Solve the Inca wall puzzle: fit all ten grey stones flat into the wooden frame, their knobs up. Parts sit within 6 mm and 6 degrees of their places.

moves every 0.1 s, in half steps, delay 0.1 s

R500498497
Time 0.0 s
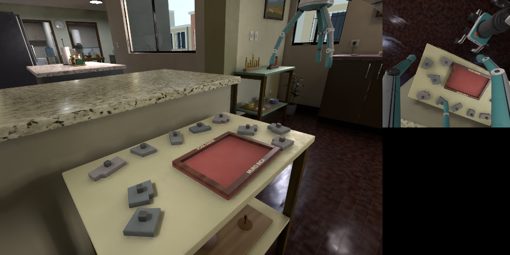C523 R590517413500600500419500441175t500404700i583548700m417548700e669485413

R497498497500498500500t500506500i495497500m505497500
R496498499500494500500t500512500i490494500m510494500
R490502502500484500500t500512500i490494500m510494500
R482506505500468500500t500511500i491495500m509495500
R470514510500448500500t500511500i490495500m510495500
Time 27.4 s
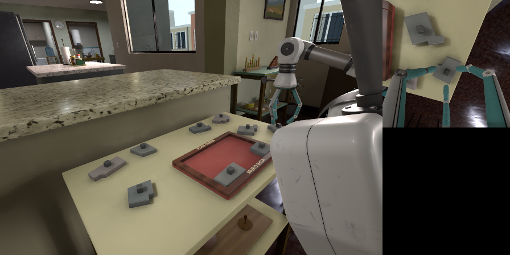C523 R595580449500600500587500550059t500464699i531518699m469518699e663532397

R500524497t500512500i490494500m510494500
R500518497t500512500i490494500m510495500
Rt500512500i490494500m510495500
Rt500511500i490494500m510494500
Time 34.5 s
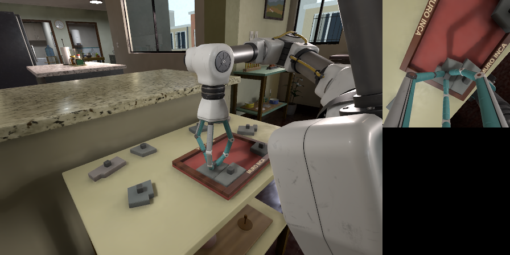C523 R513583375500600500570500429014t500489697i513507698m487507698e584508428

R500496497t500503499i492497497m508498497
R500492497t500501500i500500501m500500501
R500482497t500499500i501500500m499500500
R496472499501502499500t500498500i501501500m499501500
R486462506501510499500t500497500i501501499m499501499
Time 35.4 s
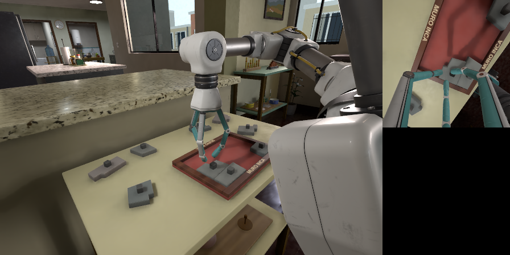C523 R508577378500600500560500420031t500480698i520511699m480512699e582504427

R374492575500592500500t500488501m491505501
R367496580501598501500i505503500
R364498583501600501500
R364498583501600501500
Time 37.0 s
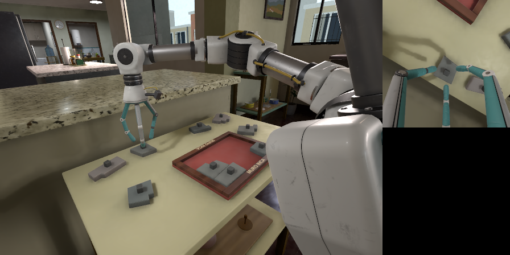C523 R453580413500600500430500428059t500464700i532518700m469518700e542506415

hold
hold
hold
R500508497t500506500i495497500m505497500e496504499
R500518497t500512500i490494500m510494500
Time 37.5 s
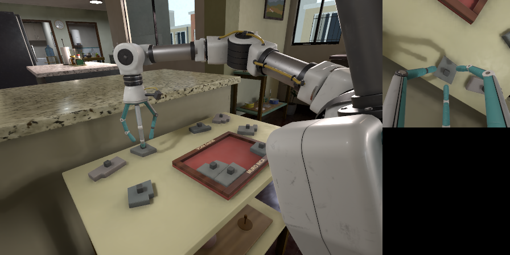C523 R453580413500600500430500428059t500464700i531518700m469518700e542506415

R500526497t500513500i489494500m511494500
R500524497t500513500i489494500m511494500
R501518499t500513500i489494500m511494500
R501510499t500512500i489494500m511494500
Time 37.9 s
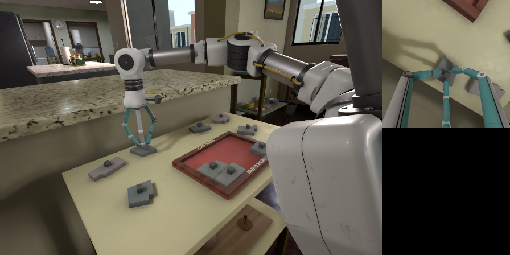C523 R453584413500600500430500428027t500481700i518511700m482510700e542507415

Rt500506500i495497500m505497500
R500502497t500502499i498498499m503498499
Rt500507497i491495496m509494496
R500502497t500512495i485491493m516491493
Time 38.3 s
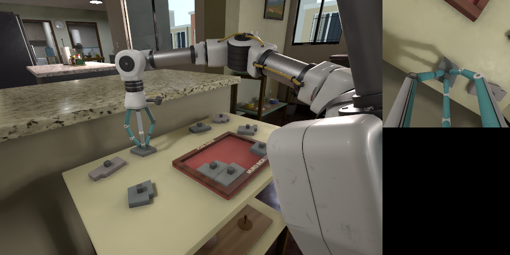C523 R453585413500600500430500428016t500487700i513508700m487508700e542508416

Rt500515494i482490492m518489492
Rt500514495
Rm518490493
Rt500512496
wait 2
R500492497
R500482497
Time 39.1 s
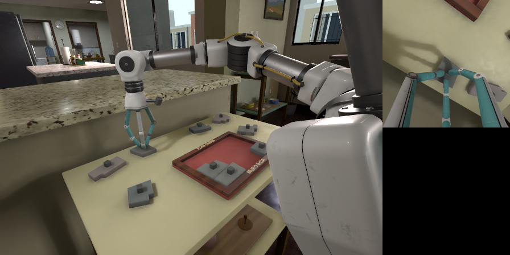C523 R453585413500600500430500428013t500489699i512507699m488507699e542508416

R501466499
R507450498
R525442500
R550442503i482492493
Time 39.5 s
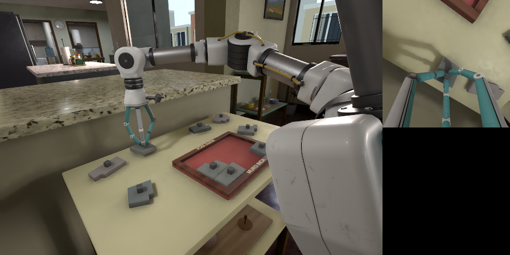C523 R453582413500600500430500428013t500489699i512507699m488507699e543506415

R584450509500502500500
R613460512
R636474515
R650486515
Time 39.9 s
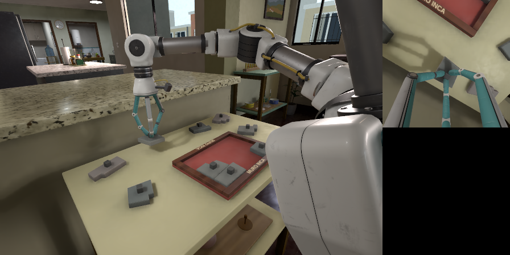C523 R464574414500600500430500429013t500489699i512507699m488507699e554501419

R656494515
R657496516m519491492e649500525
R657496516500502497500
R657496516
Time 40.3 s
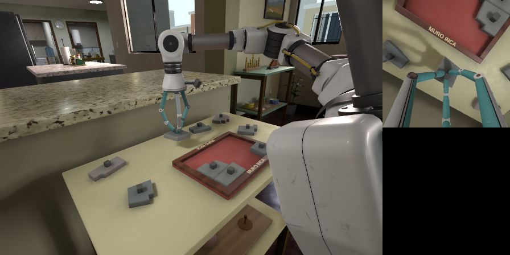C523 R488572417499600500430500429013t500489699i512507699m488507699e578500425

R656496515
R654498516499502499500
R652498516
R642500515
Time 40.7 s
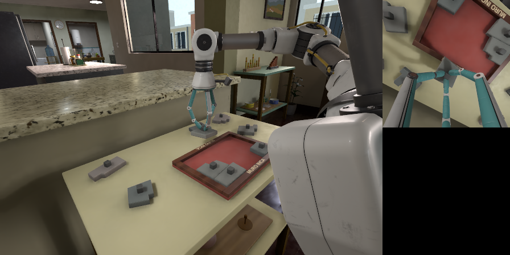C523 R514572420500600500429500430013t500490699i512507699m488507699e603502426

R620506511
R591514507e587530479
R558520503
R530524501
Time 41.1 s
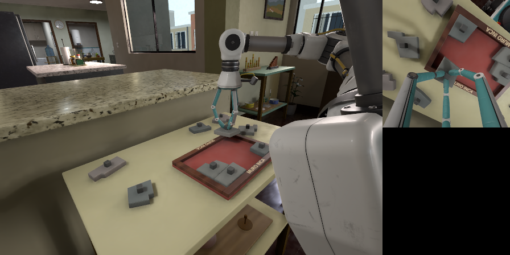C523 R535574423499600500429499430013t500490699i512507699m488507699e624508422

R513518498
R503512497
hold
hold
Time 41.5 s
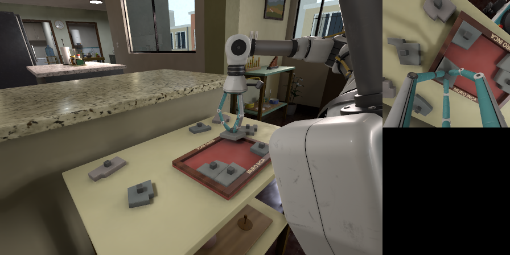C523 R539577423500600500429500430013t500490699i512507699m488507699e627510421

R499498499
hold
Rm520491492
hold
R500498497
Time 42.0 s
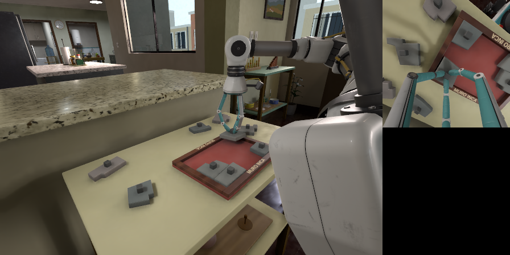C523 R539578423500600500429500430013t500490699i512507699m488507699e627510421

hold
R497502497
R497506497
R497512497
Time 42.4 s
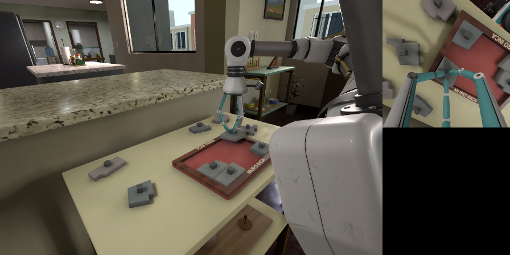C523 R538578423500600500429500430013t500490699i512507699m488507699e627510421

R497516497
R499516499501498501500
R500514500
R500510500
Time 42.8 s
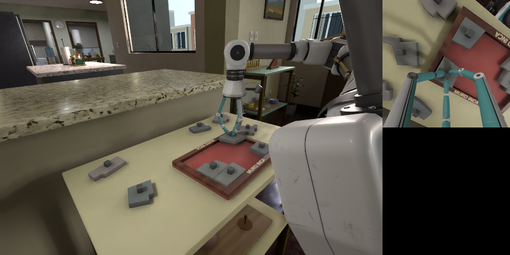C523 R538581423500600500429500430013t500490699i512507699m488507699e627511421

R500508503
R500506503
R500504503
hold
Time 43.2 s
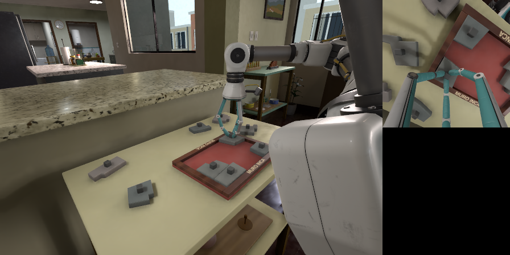C523 R538583424500600500429500429013t500490699i512507699m488507699e627512422

hold
Rt500511497i481492493
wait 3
Rt500505498i490496497m510495496
R499494499t500499500i500499500m500499500
R499484499i501500500m499500500
R500472500500498500500t500499500i501501500m499501500
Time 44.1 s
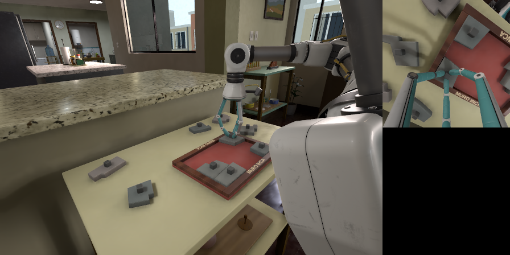C523 R538583424500600500429500429016t500489699i514508700m487508700e627513421

R503462503500490500500t500498500i501501500m499501500
R507458507500480500500t500497500i501501500m498502500
R516466515501460499500t500490500i506504500m493504500
R523474522501442499500t500485500i511506500m489506500e518502493
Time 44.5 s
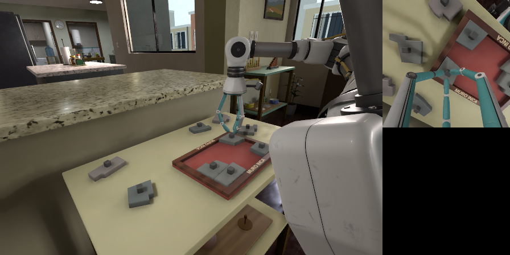C523 R539578426500600500434500425021t500486699i515510700m485510700e628511421

R530486529501424499500t500482500i515508500m486507500e527510490
R533492535500412500500t500486500i512506500m489506500e525514491
R536496538500406500500i506503500e530518490
R537496539500404500500
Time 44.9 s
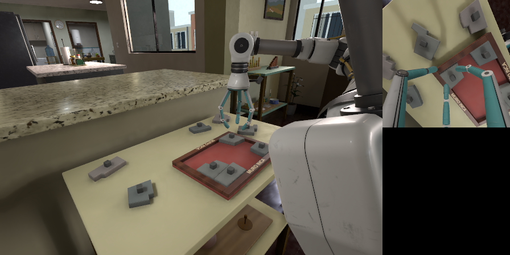C523 R544576431500600500470500405058t500465699i531518700m470518700e631512420

R537496539500402500500
R537498539501402499500
R537500539501402499500
R536498540501404499500
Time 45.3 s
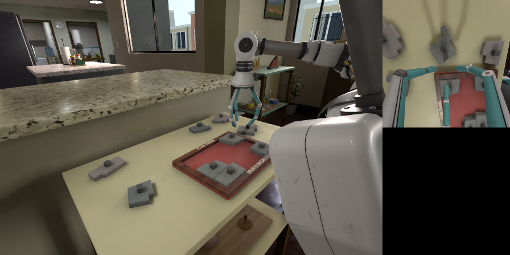C523 R550576437500600500523500403060t500464699i532518700m469518700e635515418

R536496538500404500500
R536496538500404500500e521508490
R536496538500406500500
R533498535501410501500
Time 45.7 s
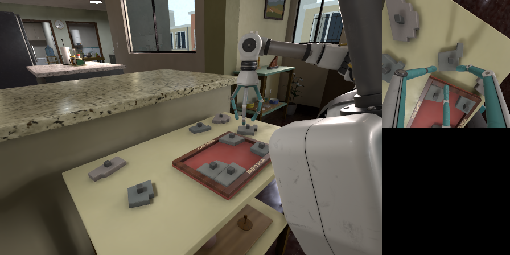C523 R556576444500600499569500428060t500464699i532518700m469518700e639518417

R527506529501424501500
R520512522500442500500
R513518513501462499500
R506520506
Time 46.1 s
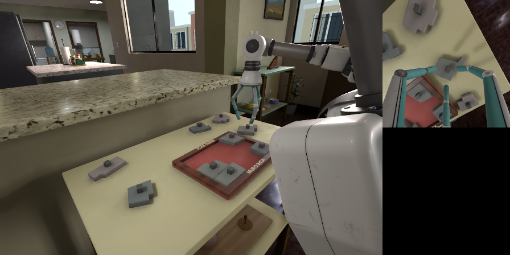C523 R560577449499600499592500462060t500464699i532518700m469518700e641519415

R503518500
R501512499
R500504497500498500500
R500500497
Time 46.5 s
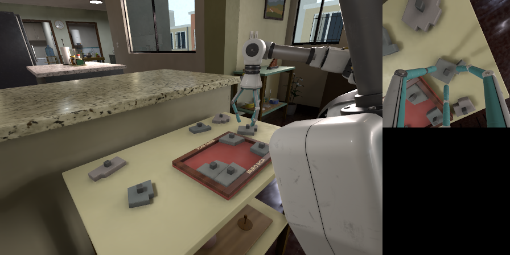C523 R561580450500600500594500467060t500464699i532518700m469518700e642520415

hold
hold
R499508499t500502501i497498500m503498500
R499518499t500508500i492495500m508495500
R500524497t500512500i489494500m511494500
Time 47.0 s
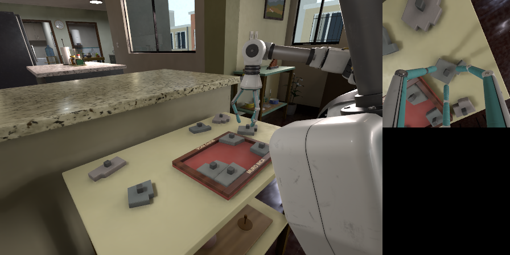C523 R561581450500600500595500468056t500465700i530517700m470517700e642521415

R500524497t500513500i489494500m511494500
R500516497t500512500i489494500m511493500
R500510497t500512500i489493500m511493500
Rt500503499i497498499m503498499
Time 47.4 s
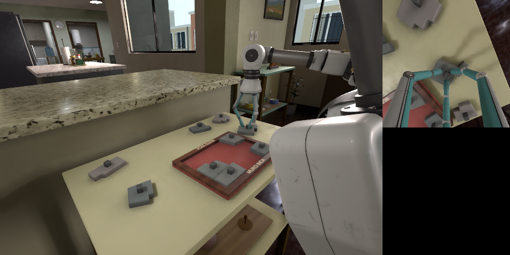C523 R561585450500600500595500468023t500482700i516509700m485509700e642522415

Rt500505498i493496497m507496497
Rt500508496i486493494m513493494
Rt500511496i482491493m517491493
hold
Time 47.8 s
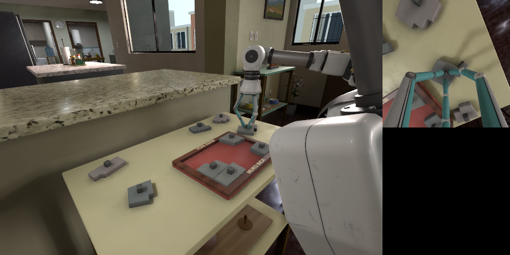C523 R561585450500600500595500468015t500487698i514506699m487506699e642522415

Rm516493494
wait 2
R497490497m517493494
R497480497
R496464496
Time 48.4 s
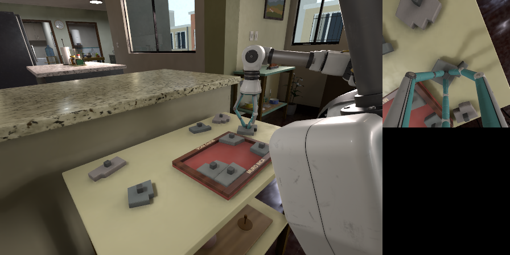C523 R561585450500600500595500468015t500488698i513506699m487506699e642522415

R494452492501502501500
R484442479500504500500
R468442461500508500500e480476509
R445448436500512500500e466468515
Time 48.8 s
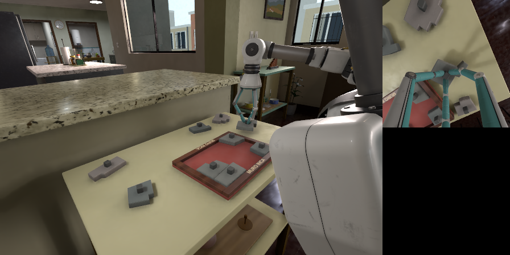C523 R559578449500600500594500467015t500488698i513506699m487506699e642521415

R422460413500518500500e455468520
R408474397500520500500e442464525
R398486387500524500500
R396492383500524500500
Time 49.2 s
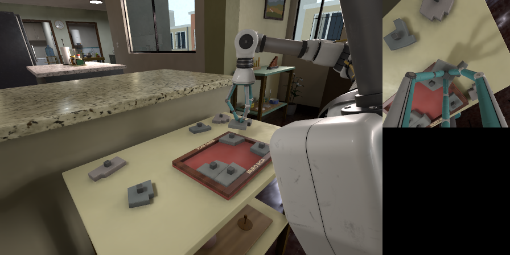C523 R547573436500600500591500458015t500488698i513506699m487506699e635515418

R396494380500524500500
R396496380500524500500e401462527
R394498380500524500500i483494494m517494494e393462524
R394498380499524501500e384460519
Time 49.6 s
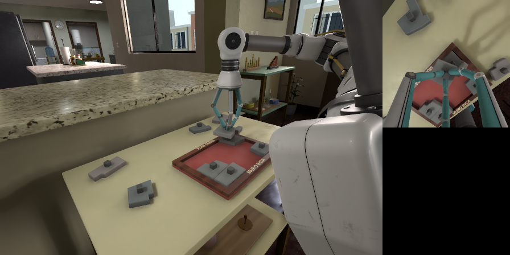C523 R530572417500600501584500446015t500488698i513506699m487506699e620509423

R395498381499524501500e374460512
R398498384499524501500e377464506
R405498391499524501500e377464498
R421504406499520501500
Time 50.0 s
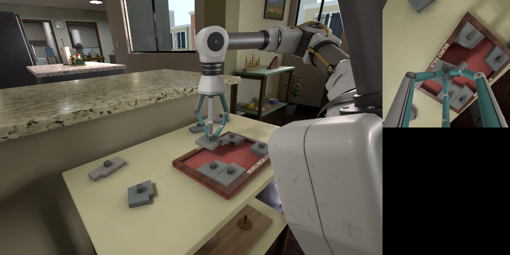C523 R513572398500600501576500435014t500488697i513506699m487506699e600501426

R438514429499514501500
R461520454499508501500
R478522473
R493520487500502500500
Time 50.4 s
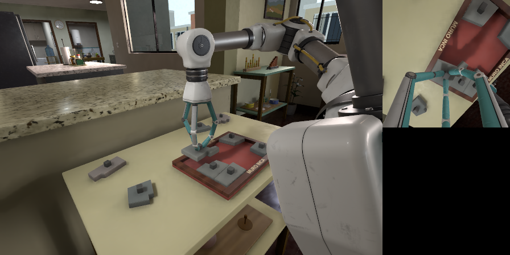C523 R503575387500600500571500430014t500488697i513506699m487506699e584497425

R499514496t500507498i482493493m518494494
R500506497
hold
hold
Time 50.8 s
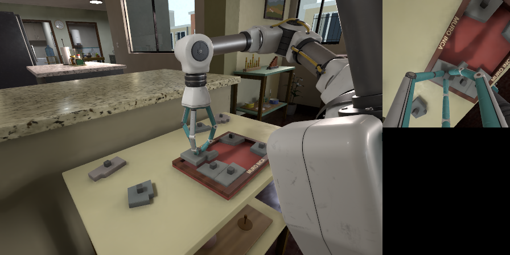C523 R503578387500600500571500429015t500488698i513506699m487506699e583498425

hold
R500498497
R500500497500502500500
R500504497
R500508497
R500514497
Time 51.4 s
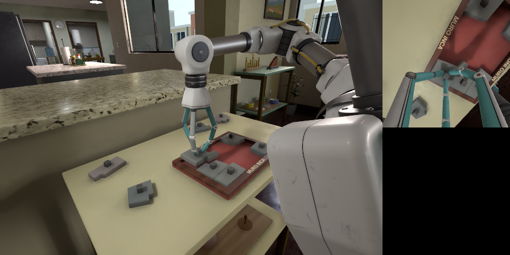C523 R503578387500600500570500429015t500488698i513506699m487506699e583499425

R500516497
R499516496
R497512497
R496510496
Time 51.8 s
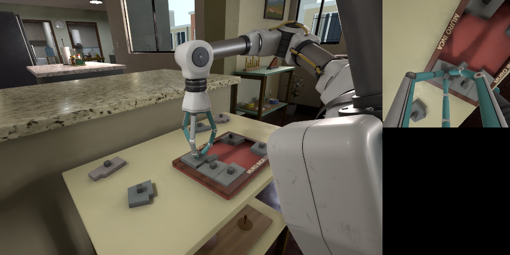C523 R503581386500600500570500429015t500488698i513506699m487506699e582500426

R496506496
R496504496i482494493m518495493
R497502497
hold
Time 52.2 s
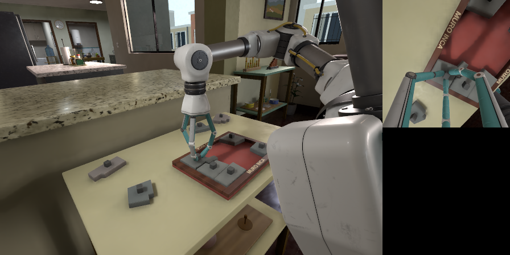C523 R502583386500600500570500429015t500488698i513507699m487507699e581501426

R500500497
hold
hold
Rt500504499i490497497m509497497
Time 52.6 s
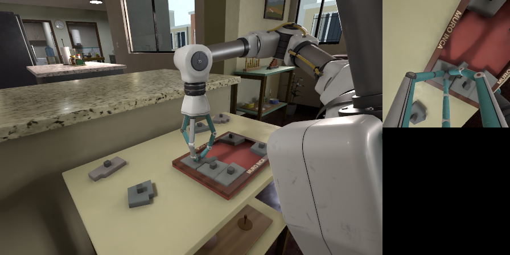C523 R502583386500600500570500429014t500488698i513507699m487507699e581501426

R500492497t500501500i500500501m500500501
R499482499t500499500i501500500m499501500
R494472497t500498500i501501500m499501500
R482462496501498501500t500498500i501501499m499501499
R463460495501496501500t500497500i502501500m498501500
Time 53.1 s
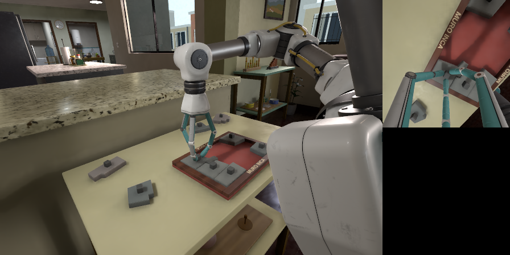C523 R502582386500600500570500429018t500487698i516507700m485508699e581501426

R431466497500492500500t500490501i507505500m493504500e443486487
R398476496500490500500t500484501i511507500m488507500e411490480
R368486495500486500500t500482501i513509500m486509500
R350494494500484500500
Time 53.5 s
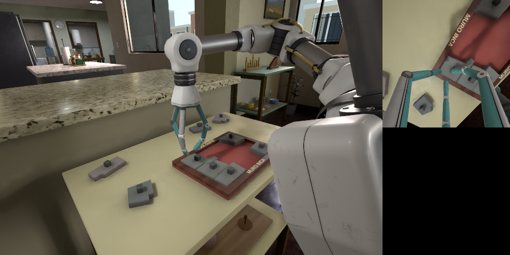C523 R493576386500600500572500431037t500476699i522512699m478512699e573498424

R340496493501484501500
R336498494501484501500
R336498494501484501500
R337498495501484501500
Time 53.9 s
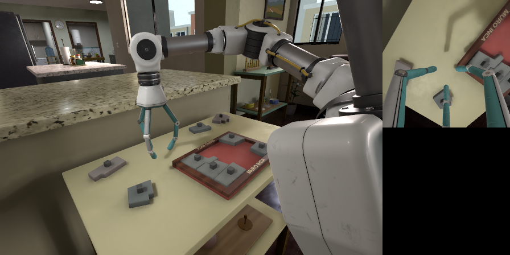C523 R468576386501600500578499438059t500464699i531518699m469518699e551499417

R341498494501484501500
R353500494503484503500
R375504493501486504500
R404512496501490504500
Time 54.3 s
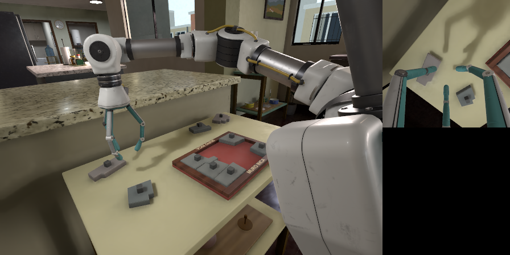C523 R443576385501600500583499445059t500464699i531518699m469518699e529504405

R439518497
R467522499501496501500
R487518499
R496512499
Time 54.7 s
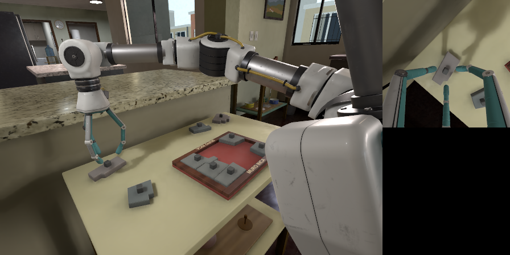C523 R430578385500600500586500449059t500464699i531518699m469518699e519508397

hold
hold
hold
R501510499t500502500i498499500m502499500
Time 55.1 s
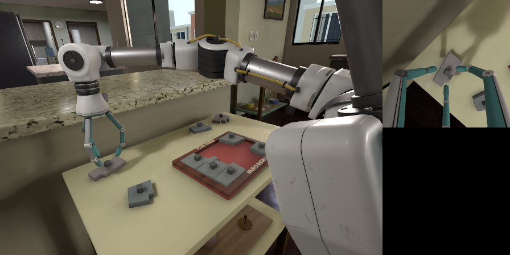C523 R429580385500600500586500449059t500464699i531518699m469518699e518509396

R501520499t500508500i493496500m507496500
R504528499t500511500i490494500m510494500
R501526499t500511500i490494500m510494500
R503518497t500511500i490494500m510494500
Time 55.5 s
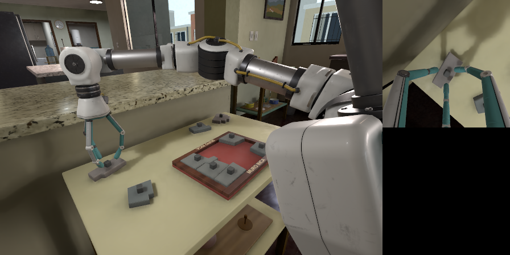C523 R429583385500600500586500449044t500472699i525514699m475514699e518511397

R500512497t500511500i490494500m510494500
Rt500511500i490494500m510494500
Rt500501499i497498499m502499499
Rt500502498i493496497m507497497
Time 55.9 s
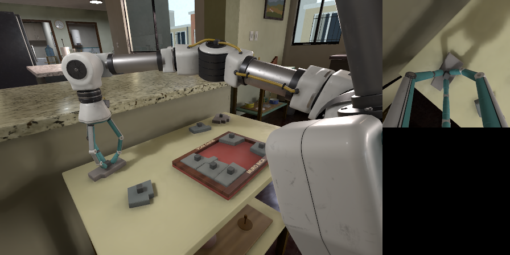C523 R429585385500600500586500449019t500485699i515508700m486508699e518512397

Rt500507496i487493494m513494494
Rt500510496i484492493m516492494
Rt500509497
hold
hold
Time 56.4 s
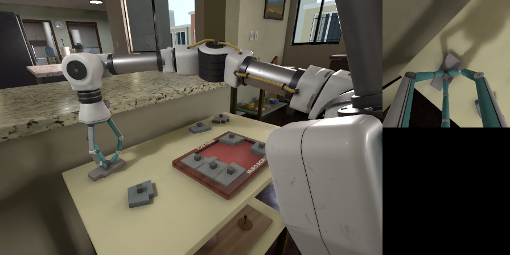C523 R429586385500600500586500449015t500487697i513506698m487506698e518512397

R501490496m515494494
R503480497i485494494
R503464497
R507452498501496501500
R521442498501484501500e518468507
